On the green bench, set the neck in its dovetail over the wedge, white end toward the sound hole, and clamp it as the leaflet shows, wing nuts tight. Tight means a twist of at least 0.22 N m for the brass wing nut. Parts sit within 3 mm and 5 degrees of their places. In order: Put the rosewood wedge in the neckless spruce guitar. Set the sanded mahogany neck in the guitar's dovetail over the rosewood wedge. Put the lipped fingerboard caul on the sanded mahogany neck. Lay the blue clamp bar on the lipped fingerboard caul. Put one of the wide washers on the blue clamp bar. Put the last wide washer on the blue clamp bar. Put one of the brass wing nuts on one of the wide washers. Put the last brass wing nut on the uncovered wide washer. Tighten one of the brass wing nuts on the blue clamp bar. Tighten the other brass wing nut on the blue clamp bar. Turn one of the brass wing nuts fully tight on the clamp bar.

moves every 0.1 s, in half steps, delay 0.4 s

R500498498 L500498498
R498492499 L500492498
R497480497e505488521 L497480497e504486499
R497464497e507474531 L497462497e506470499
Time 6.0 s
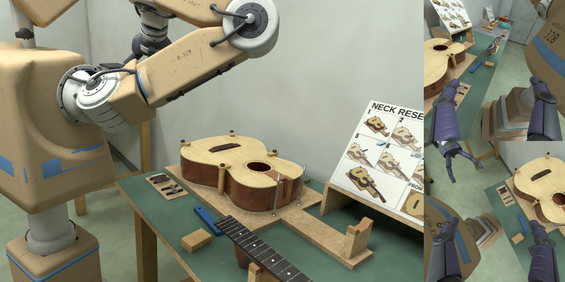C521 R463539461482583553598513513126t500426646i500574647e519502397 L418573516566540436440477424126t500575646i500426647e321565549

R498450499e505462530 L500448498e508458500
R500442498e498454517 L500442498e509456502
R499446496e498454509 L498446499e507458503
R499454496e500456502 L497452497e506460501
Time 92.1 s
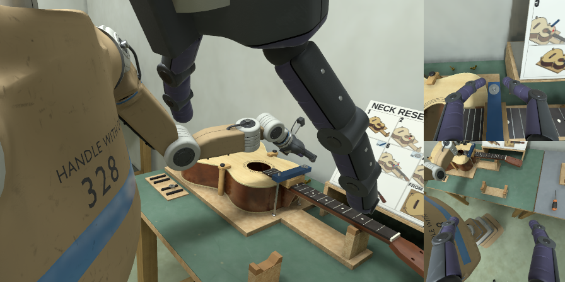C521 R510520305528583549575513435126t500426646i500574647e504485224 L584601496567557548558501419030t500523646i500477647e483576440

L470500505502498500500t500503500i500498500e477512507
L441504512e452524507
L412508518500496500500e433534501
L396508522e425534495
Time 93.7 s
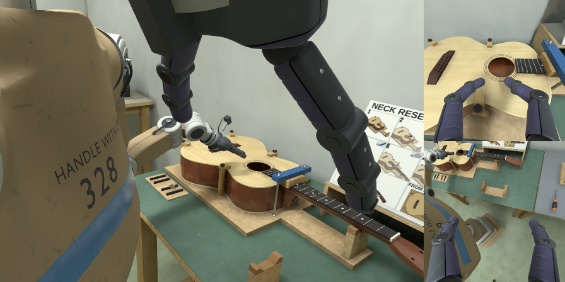C521 R510520305527583549575513435126t500426646i500574647e504485224 L523607510563556554565501424035t500526646i500475647e440588433

L394532522500496500500
L399540523500496500500
L405550522500496500500
L408562519500496500500
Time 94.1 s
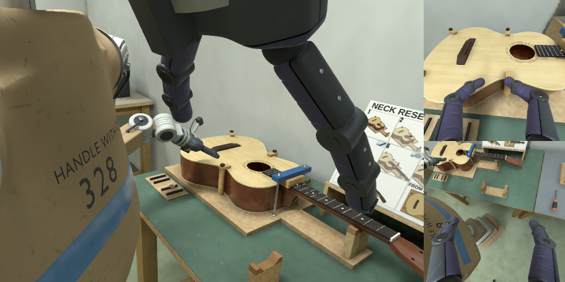C521 R510520305527583549575513435126t500426646i500574647e504485224 L500611515561556556567501426035t500526646i500475647e426586431

L414570518501496498500
L422572516500496500500
L439560512500496500500
L461546507
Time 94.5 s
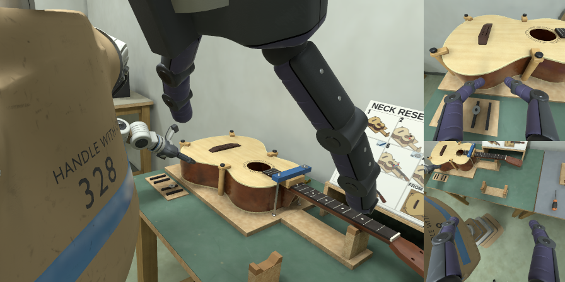C521 R510520305527583549575513435126t500426646i500574647e504485224 L480622520560556557569500427035t500526646i500475647e418584428

L480532503
L494520499
L500508500
hold
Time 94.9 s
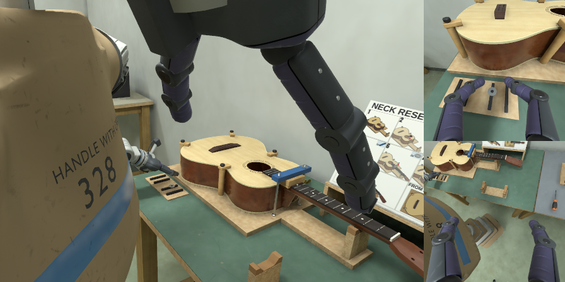C521 R510520305528583549575513435126t500426646i500574647e504485224 L468635522559556558570500429035t500526646i500475647e416582429

hold
hold
hold
L505522505
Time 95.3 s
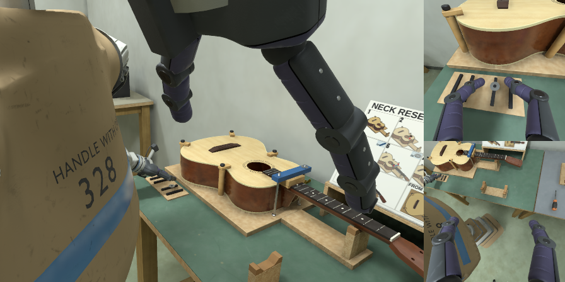C521 R510520305528583549575513435126t500426646i500574647e504485224 L467638523559556558570500429035t500526646i500475647e416582430

L510544510
L509548510
L503538503
L500526500
L498514499
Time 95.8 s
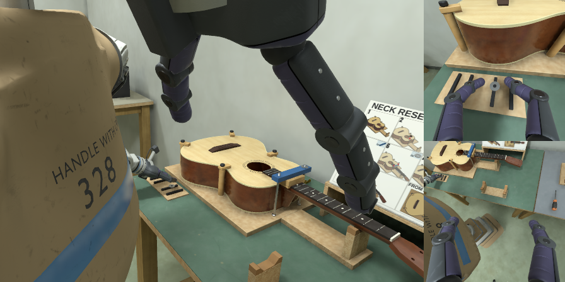C521 R510520305528583549575513435126t500426646i500574647e504485224 L468643524559556558570500429035t500526646i500475647e419583433

L498504499
hold
hold
hold
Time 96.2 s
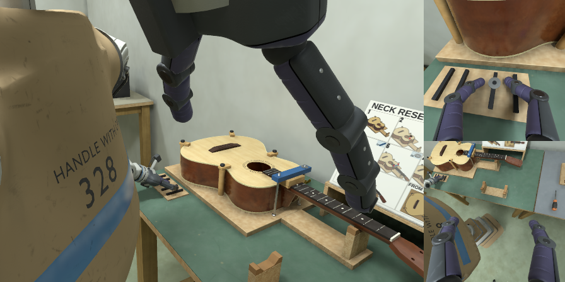C521 R510520305528583549575513435126t500426646i500574647e504485224 L469649525559556558570500429035t500526646i500475647e421583436

hold
L500500498
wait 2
L500500498t500496500i500505500
hold
Lt500496500
Lt500495500i500505500
Li500505500
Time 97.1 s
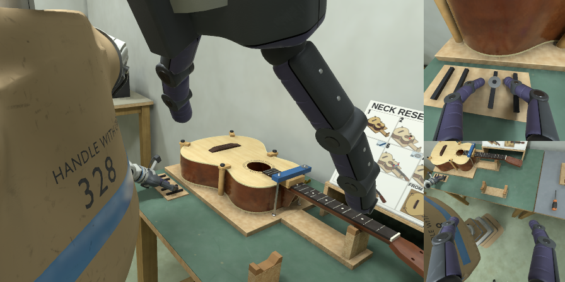C521 R510520305528583549575513435126t500426646i500574647e504485224 L469650524559556558570500429034t500525646i500475647e422583436

Lt500495500i500505500
Lt500495500i500505500
Lt500495500i500505500
Lt500498499i500502499
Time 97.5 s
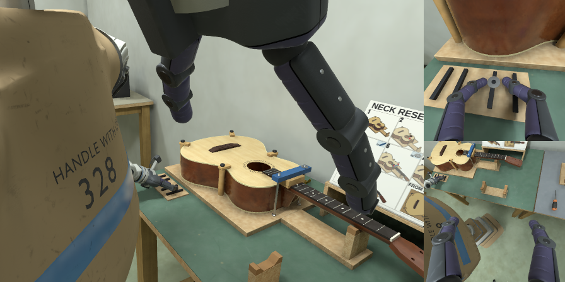C521 R510520305528583549575513435126t500426646i500574647e504485224 L469650524559556558570500429024t500521646i500481647e422583436

L498498500t500499499
L498494500
L498488500
L498468499
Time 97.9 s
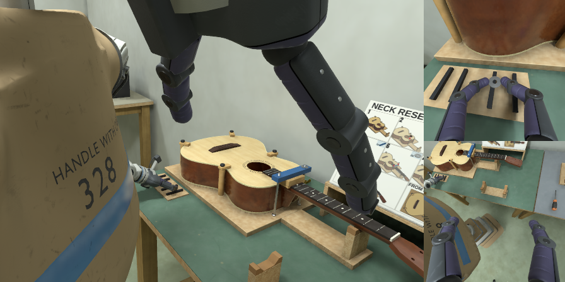C521 R510520305528583549575513435126t500426646i500574647e504485224 L469649524559556558570500429020t500519647i500483647e422583436

L498444499
L498444499
L500468498
hold
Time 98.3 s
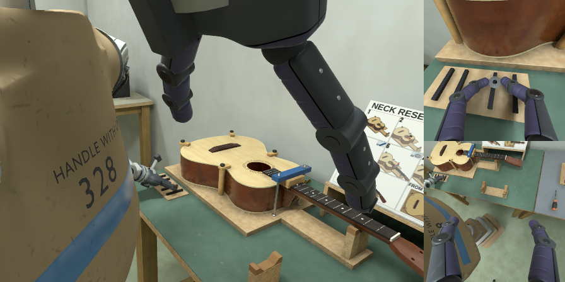C521 R510520305528583549575513435126t500426646i500574647e504485224 L469647524559556558570500429020t500520646i500483647e421583434

hold
hold
hold
L516474490
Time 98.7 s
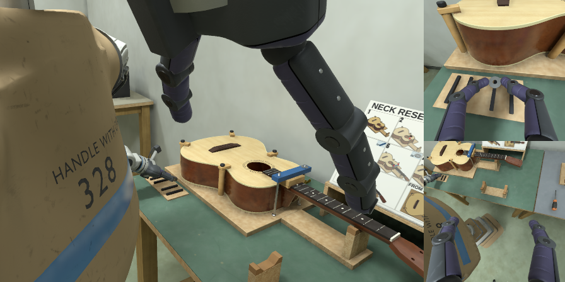C521 R510520305528583549575513435126t500426646i500574647e504485224 L469640524559556558570500429020t500520646i500483647e418583432

L536448479500498500500
L552430469
L564420465500498500500e507510468
L573422461502498500500
L579430459501498498500
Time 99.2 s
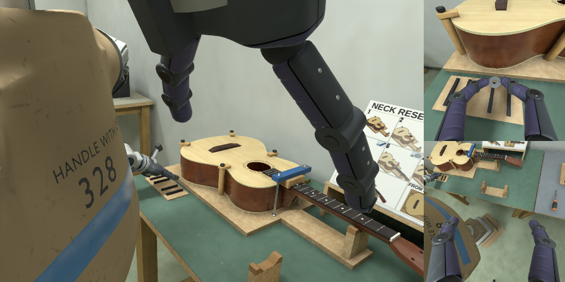C521 R510520305528583549575513435126t500426646i500574647e504485224 L472635523559556559571500429020t500520646i500483647e419584429

L582442456500498498500
L586448454500498498500
L589454451500496500500
L592460452
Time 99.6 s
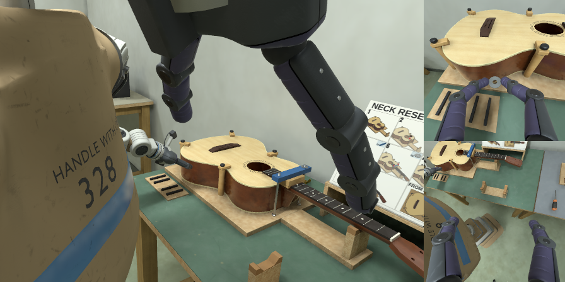C521 R510520305528583549575513435126t500426646i500574647e504485224 L487620515557556560572501431020t500520646i500483647e422586423

L593466450501498498500
L593474450501498498500
L595476449502496500500e575508462
L597476449502496500500e576502474
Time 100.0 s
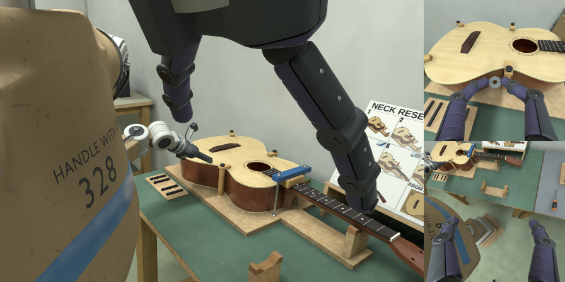C521 R510520305528583549575513435126t500426646i500574647e504485224 L506611506556556561574500432020t500520646i500483647e434590418

L593478450500496500500
L593480448500496500500
L591480450500496500500
L593480450502494500500
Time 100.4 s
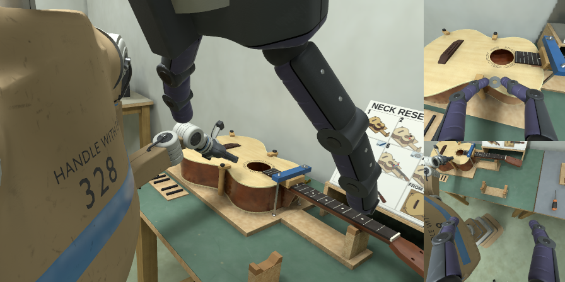C521 R510520305528583549575513435126t500426646i500574647e504485224 L526606495556555562575500434020t500520646i500483647e449592411

L590486453
L582496456500496502500
L555510471
L525522486500498500500
